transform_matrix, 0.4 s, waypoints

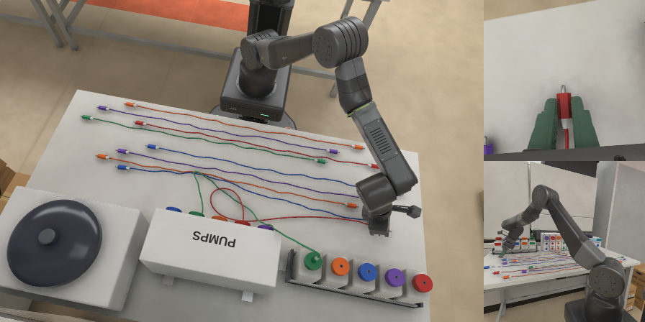R 599 469 33, 4 49 -87, 100 -8 0, 14. Base. Camera 967 61 972, -46 -4 -89, -20 98 6
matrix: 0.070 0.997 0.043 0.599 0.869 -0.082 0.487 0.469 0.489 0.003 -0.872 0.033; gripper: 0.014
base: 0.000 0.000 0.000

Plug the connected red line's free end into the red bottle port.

matrix: -0.240 0.970 -0.046 0.606 0.950 0.244 0.193 0.475 0.198 0.003 -0.980 0.096; gripper: 0.000
